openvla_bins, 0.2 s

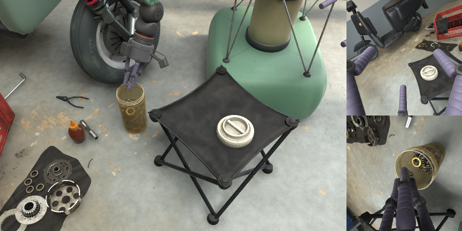R -147 -108 1012, -33 87 38, -18 -45 88, 18. L 367 -209 657, -85 46 -26, -53 -69 50, 102. Camera 970, 0 -61 -79

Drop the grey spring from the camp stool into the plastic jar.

129 137 140 128 128 128 21 128 128 128 128 128 128 255
